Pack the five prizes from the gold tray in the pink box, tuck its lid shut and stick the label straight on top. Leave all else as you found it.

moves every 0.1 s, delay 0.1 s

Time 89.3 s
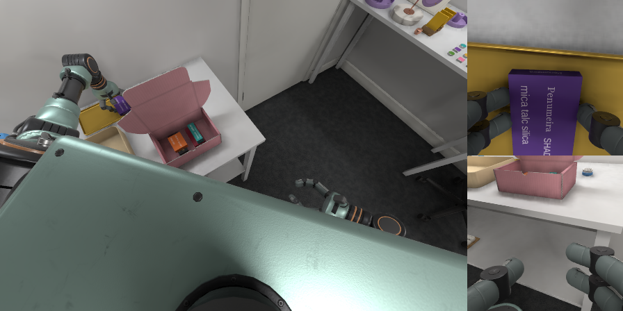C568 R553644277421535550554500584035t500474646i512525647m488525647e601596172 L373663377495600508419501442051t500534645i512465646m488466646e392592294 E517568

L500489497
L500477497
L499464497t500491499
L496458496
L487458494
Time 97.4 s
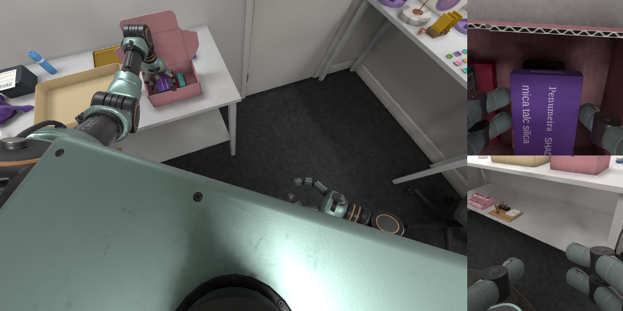C568 R552645279421535550554500584035t500474646i512525647m488525647e598598175 L419655404497600508406500466055t500537645i512464646m488464647e424595319 E517568

Li500497500
hold
hold
hold
L500494499
L500481499500500499500
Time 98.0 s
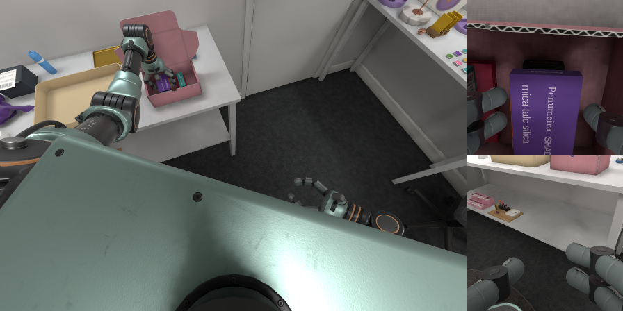C568 R552645279421535550554500584035t500474646i512525647m488525647e598598175 L419654404497600508406500466063t500541645i512461646m488460647e424595319 E517568

L501469496500498497500
L504462492500497495500
L509467482499495491500
L515481470497493485500
L520495460495493481500
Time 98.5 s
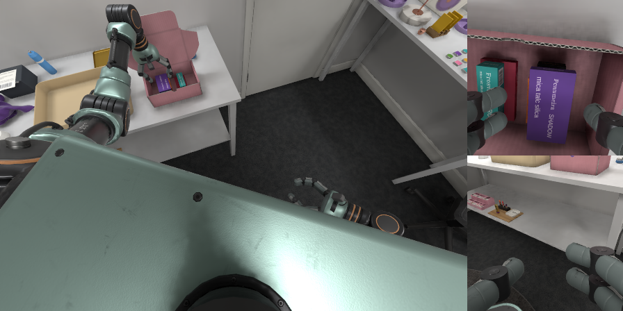C568 R552645279421535550554500584035t500474646i512525647m488525647e598598175 L421639400504600508408507462063t500541645i512461646m488460647e418595317 E517568

L524503455494495481500
L526506453493496482500
L528508452492497483500
L528510451491498484500
L527510452490499484500
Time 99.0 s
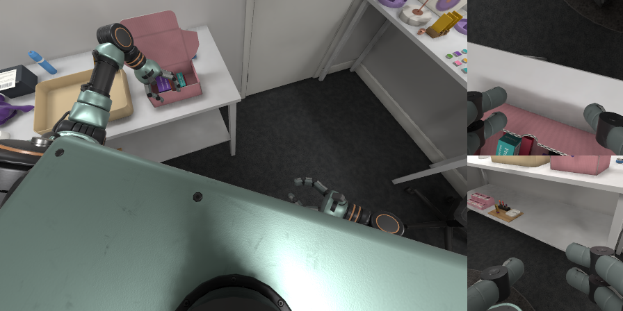C568 R552645279421535550553500584035t500474646i512525647m488525647e598598175 L436640375536593498418531451064t500541645i512461646m488460647e402600300 E517568

L526510453489498485500
L526509452489497485500
L526508452488496485500
L525506452487495485500
L525505451486493485500
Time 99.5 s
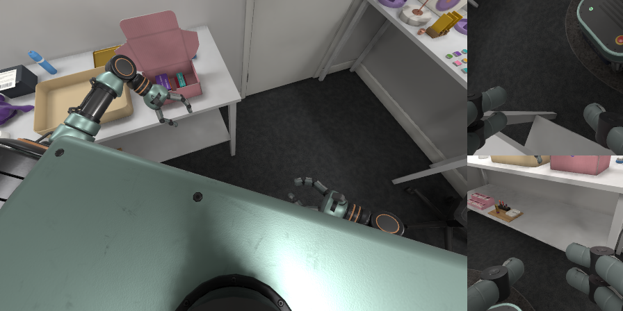C568 R552645279421535550553500584035t500474646i512525647m488525647e598598175 L450643350559579484430540440064t500541645i512461646m488460647e391600285 E517568

L525504450485491485500
L523502453484490485500
L521501455484488486500
L518500460483487488500
L515500464483486489500
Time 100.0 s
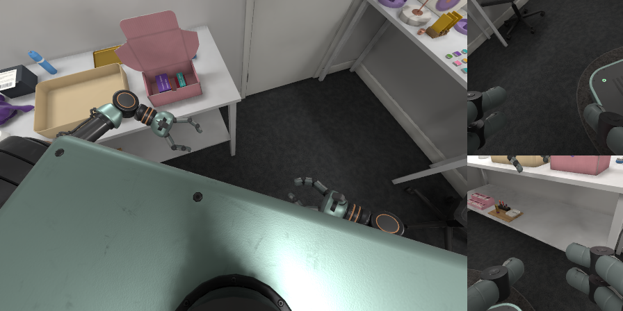C567 R552645279421535550554500584035t500474646i512525647m488525647e598598175 L462644327579557478451537421064t500541645i512461646m488460647e382596270 E517568

L512500468483485491500
L510502471483484492500
L507503475483484494500
L504504479485484496500
L502504484487487497500
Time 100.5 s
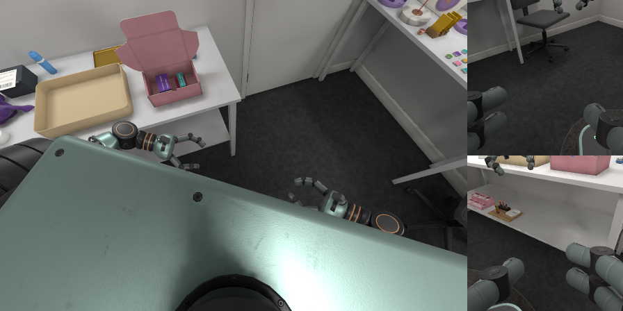C567 R552645279421535550554500584035t500474646i512525647m488525647e598598176 L469643310592537489484511402064t500541645i512461646m488460647e376588258 E517568

L501504489491491498500
L501503494494494499500
hold
hold
hold
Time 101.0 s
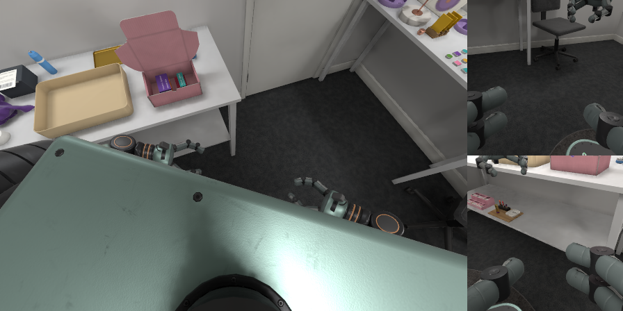C567 R552645279421535550554500584035t500474646i512525647m488525647e598598176 L469644306594534497497499400064t500541645i512461646m488460647e374584253 E517568

hold
hold
L502502500
hold
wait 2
B503501503
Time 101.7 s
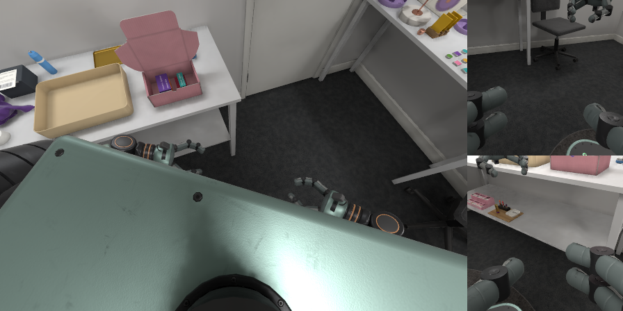C567 R552645279421535550554500584035t500474646i512525647m488525647e598598176 L469644306594534497497499400064t500541645i512461646m488460647e374585253 E517568

B510504512
B520508525
B531512538
B541516550
B549520560
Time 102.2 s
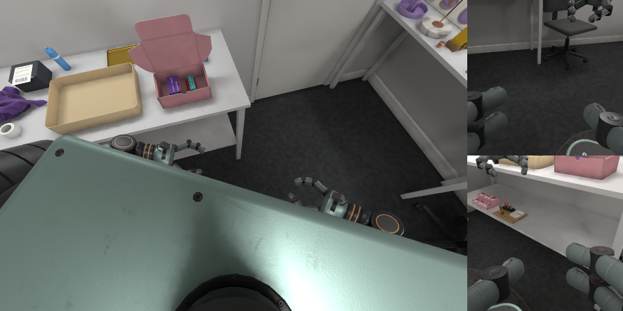C567 R552645280421535550554500584035t500474646i512525647m488525647e597598173 L469644307594534497497500400064t500541645i512461646m488460647e375585255 E517568

B554523567
B558525572
B561527577
B562527579
B560526576
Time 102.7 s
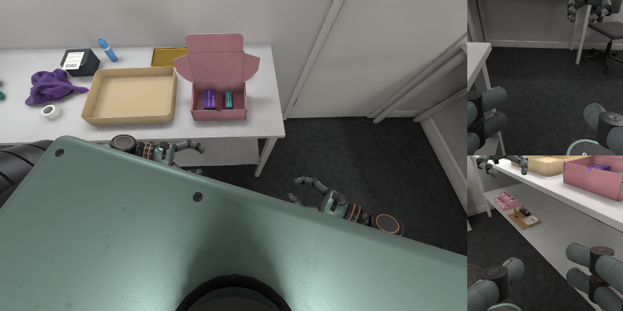C567 R552645279421535550554500584035t500474646i512525647m488525647e596598169 L469644306594535496496500400064t500541645i512461646m488460647e374584253 E517568

B557524571
B551523566
B545520559
B537516548
B529511536
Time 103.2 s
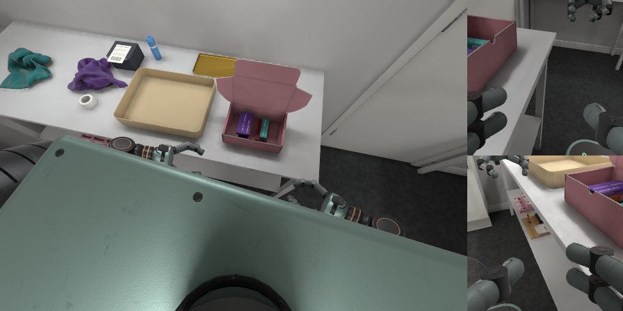C568 R551644275421535550553500585035t500474646i512525647m488525647e598594164 L469644301594534496496499400064t500541645i512461646m488460647e373580248 E517568

L500497497 B518506522
L498497497
L496497496
hold
hold
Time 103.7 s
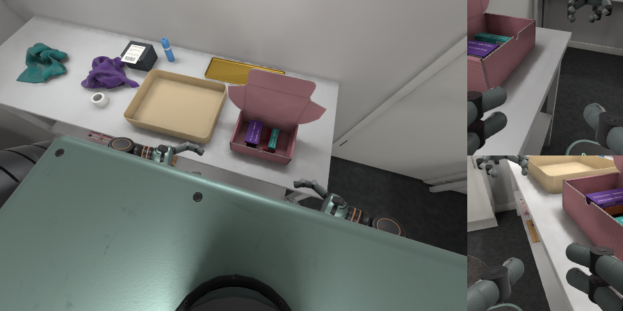C568 R551644275421535550553500585035t500474646i512525647m488525647e598594169 L468644301594534496496499400064t500541645i512461646m488460647e371579250 E517568

hold
hold
hold
hold
hold
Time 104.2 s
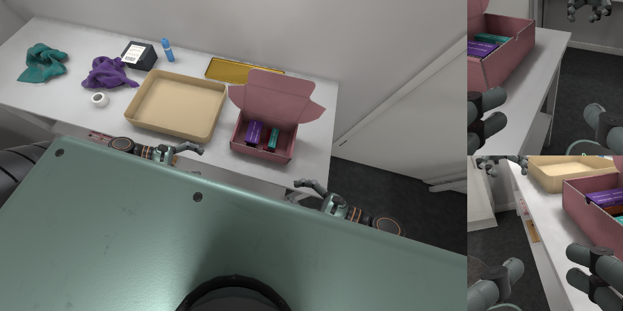C568 R551644275421535550553500584035t500474646i512525647m488525647e598594169 L468644302594534496496499400064t500541645i512461646m488460647e371580250 E517568

R501500497
hold
R501499498 L498497498
R500494498e496504507 L498493498e504503500
R500487498e495497506 L498486498e505497499
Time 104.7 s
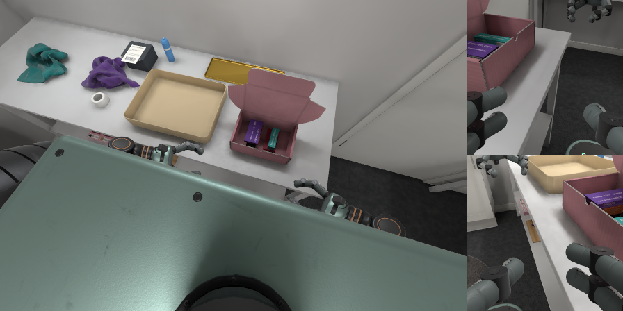C568 R551644275421535550554500584035t500474646i512525647m488525647e599594169 L468644302594534496496499400064t500541645i512461646m488460647e371579250 E517568

R501481498e496490506 L497479497e504489500
R501476497e500485507 L497474497e501481504
R501474497e502483506 L497473498e500479506
R501476498e499486506 L498475498e502483503
R501479498e496489506 L497477498e503487500
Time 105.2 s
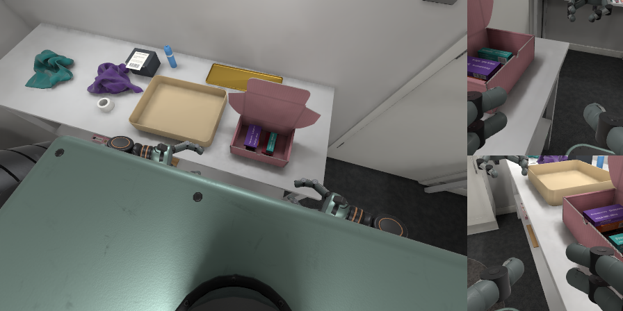C568 R551642275421535550553500585035t500474646i512525647m488525647e600594169 L468642302594534496496499400064t500541645i512461646m488460647e369578252 E517568

R501480497e495490506 L497478497e504488499
R501479497e496489506 L497477497e504488499
R501480498e495490507 L497477497e504489499
R501479498e496489507 L497476498e503486501
R501480498e496490507 L497478498e504488500
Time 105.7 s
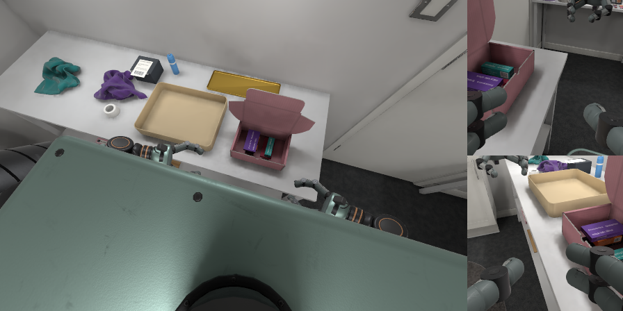C568 R551642275421535550553500584035t500474646i512525647m488525647e600594169 L468642301594534496496499400064t500541645i512461646m488460647e369578252 E517568

R501479497e496489507 L497478497e504489499
R501480497e495489506 L497478497e505489498
R501479497e495489507 L497477497e504488499
R501482497e492493507 L497479498e507493496
R501487497e488498507 L497485498e510502491
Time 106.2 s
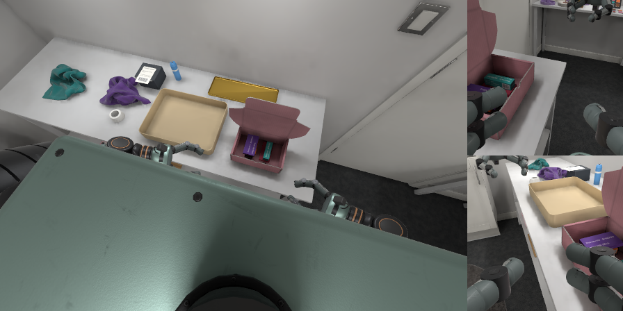C568 R551642275421535550553500584035t500474646i512525647m488525647e600594169 L468642301594534496496499400064t500541645i512461646m488460647e369578252 E517568

hold
L497497497
hold
hold
hold
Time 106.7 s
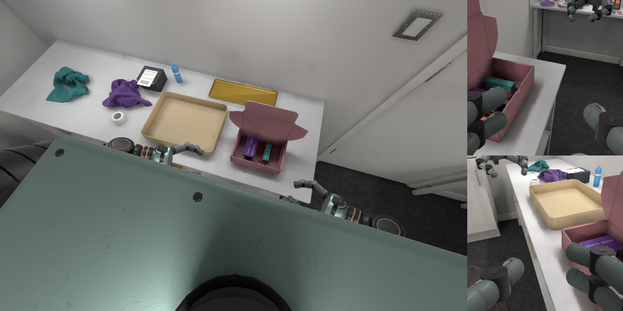C568 R551644275421535550554500584035t500474646i512525647m488525647e598594169 L468644301594534496496499400064t500541645i512461646m488460647e370579250 E517568

R508503508t500504500i500496500m500496500 L495502507502499500500t500497500i500503500m500503500
R515507519502499500500t500504499i500496499m500496499 L492506517504499501500t500488500i500512500m500512500
R521510531502498500500t500513496i500490497m500490497 L490510529505498502500t500488500m500512500
R524510539502497500500t500503499i500497499m500497499 L489513536506498502500t500488500i500512500m500512500
R524508545502497500500t500508497i500493498m500493498 L490515541505497502500t500498500i500501500m500501500
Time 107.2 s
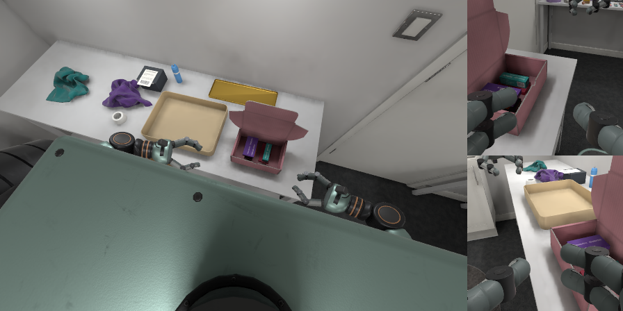C568 R557647285420534549552499586020t500482644i512519645m488519645e596602176 L466648311593536500498505400044t500531645i512470646m488470647e373584250 E517568

R522504547502497501500t500495502i500503501m500503501 L491514542505497502500t500495499i500504499m500504499
R518500548502496503500 L493513542504497502500t500495500i500505500m500505500
R514495548502495503500 L496513542503497501500t500495500i500504500m500505500
R510490549501494504500t500498501i500502501m500502501 L501512542i500503500m500504500
R508487550501493504500 L506511543500498500500t500497500i500502500
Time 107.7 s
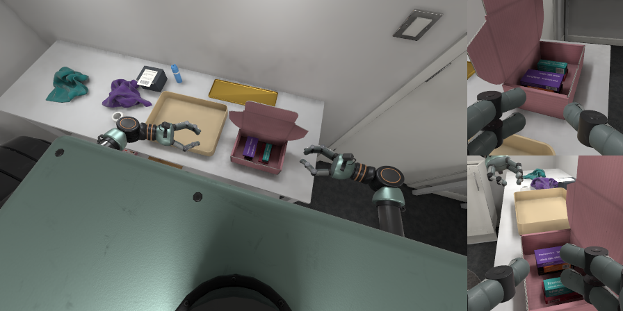C568 R567647311414528543545498589025t500478645i512520646m488520646e591617204 L463655334592538507503512401030t500524645i512477646m488477646e385601255 E517568

R504484548501493504500 L513509541498499500500t500499500m500501500
R501480548501492504500 L519506540497500499500t500497500m500502500
R499479546501493504500 L526502536496502498500t500501500m500501500
R497481541501494503500 L530499532495503498500m500500501
R488490528500496501500 L533496526495504499500m500499500
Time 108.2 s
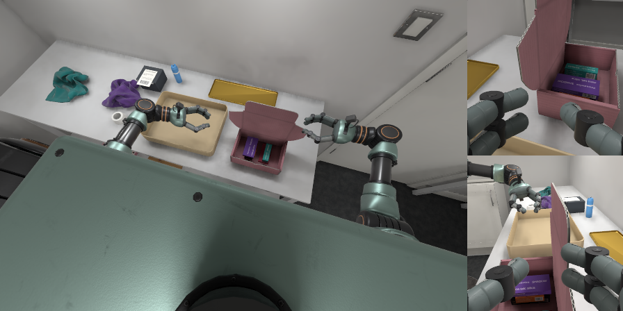C568 R568638336407520531532500595026t500478645i512521647m488521647e588616240 L472659355593536504502506400026t500522645i512478646m488479646e406614272 E517568

R478498516 L534494520496504499500
R475504506 L528497509497503499500
R479504503 L521501501
R487503500 L511503498
hold
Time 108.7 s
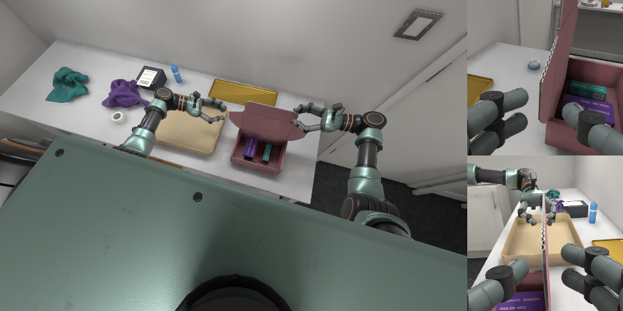C568 R558638344406520528529500596026t500478645i512521647m488521647e582614251 L487658363594534496496500400028t500523645i512478646m488478646e422616285 E517568

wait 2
Rt500505500i500495500m500495500
hold
Rt500505500i500495500m500495500
Rt500505500i500495500m500495500
Rt500505500i500495500m500495500
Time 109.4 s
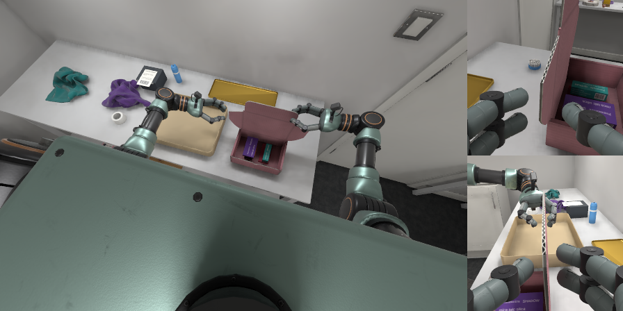C568 R558638344406520529529500596017t500482645i512517647m488517647e581615251 L487658363594534497496500400028t500523645i512478646m488478646e423616285 E517568

Rt500505500i500495500m500495500
Rt500505500i500495500m500495500
Rt500505500i500495500m500495500
Rt500505500i500495500m500495500
Rt500505500i500495500m500495500
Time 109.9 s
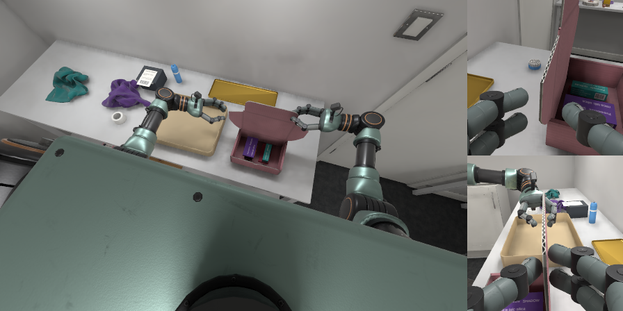C568 R558638344406520529529500596003t500490646i512510647m488510647e581615251 L487658363594534497496500400028t500523645i512478646m488478646e423616285 E517568

R500500497503500499500t500503499i500498499m500498499
R499500496508500498500t500507496i500494497m500494497
R499501494512501496500t500512493i500491495m500491495
R499501492516501495500i500490495
R499502491518500494500t500512494i500489495m500491496
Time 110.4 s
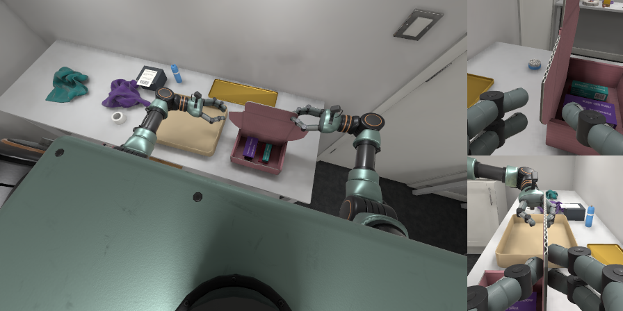C568 R558638343407520531529490595000t500492645i512509647m488507646e581616248 L487658363594534497496500400028t500523645i512478646m488478646e423616285 E517568

R499503491519500494500i500488495
R499504492519500494500m500492497
R499505492520500494500i500487494m500493497
R499506492519500494500
R499507492519500494500
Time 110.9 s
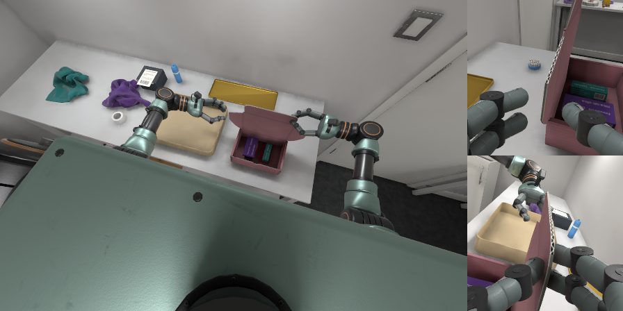C568 R557638341409517537527455585000t500493645i512511647m488505646e580619242 L487658363594534497496500400028t500523645i512478646m488478646e423616285 E517568

R499508492519500494500i500484494m500495498
R499509493519501494500
R499510494519501493500t500511495i500484494
R500511494519500493500
R499512494518500493500
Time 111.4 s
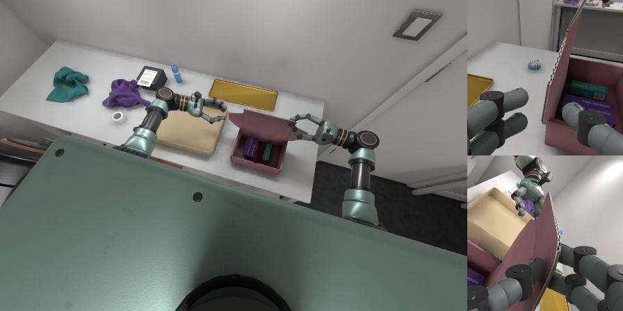C568 R556640338411512543521426564000t500493645i512513648m488505646e579621236 L487658364594534497496500400028t500523645i512478646m488478646e423616286 E517568

R499513495518500493500i500482492
R500513495519500493500i500480491m500493497
R500512496519500494500
R500511496519501494500
R500511496519501493500
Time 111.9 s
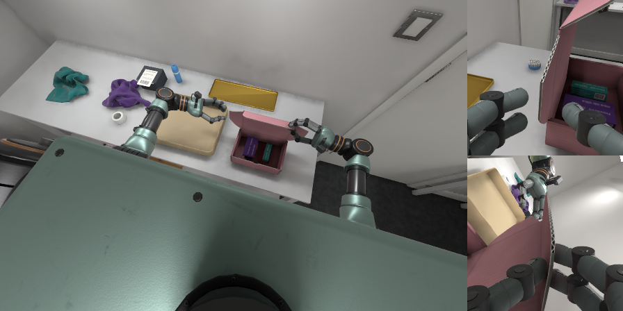C568 R556644336412506546512407535000t500494645i512511647m488507646e578622234 L488658363594534497496500400028t500523645i512478646m488478646e423616286 E517568

R500510496519500493500
R500510497519500494500t500509495i500484493m500491496
R500510498519500494500
R501510498519500494500
R501509499519500494500
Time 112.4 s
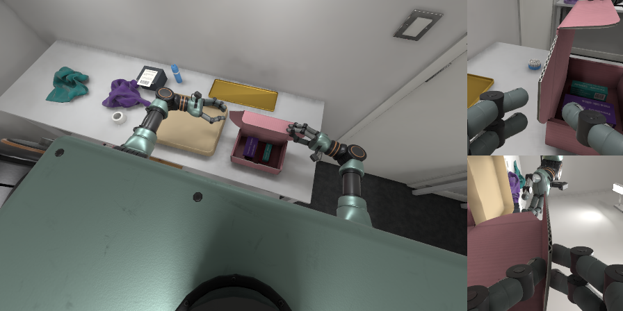C568 R555647335412500548502400504000t500494645i512510647m488508646e577622234 L487658363594534497496500400028t500523645i512478646m488478646e423616286 E517568

R501509499519500494500
R501509499519500494500
R501508499518500494500
R501507499516500494500
R501505499513500495500
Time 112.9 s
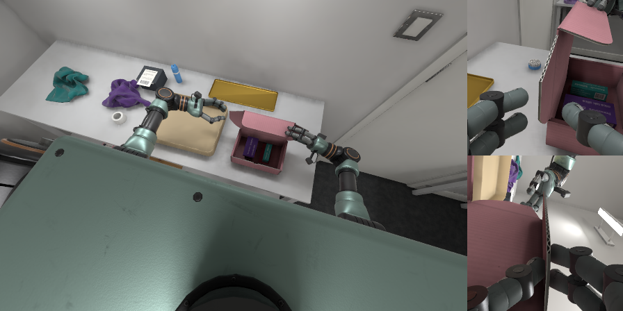C568 R556651336412492546491406467000t500493645i512509647m488508646e577620240 L487658363594534497496500400028t500523645i512478646m488478646e423616286 E517568

R500504499509500497500
R500502498
hold
hold
R500499496495500501500t500505498i500493497m500495498
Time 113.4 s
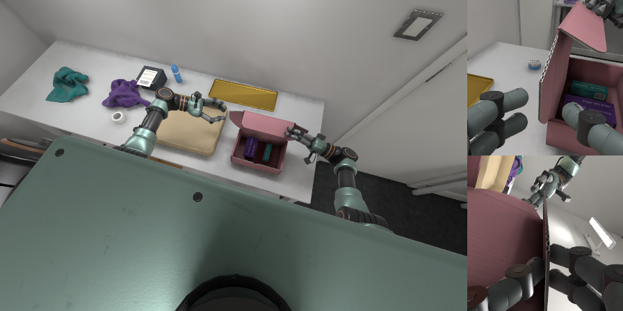C568 R556653336411490545487412454000t500493645i512509647m488508646e578619243 L487658363594534497496500400028t500523645i512478646m488478646e423616285 E517568

R500497496489500503500t500501500i500500501m500500501
R500496496484501504500t500499500i500502500m500502500
R499496496482501505500t500497500i500502500m500503500
R499495496481500505500t500496500i500502499m500503499
R499494497480500506500t500491500i500506499m500507499
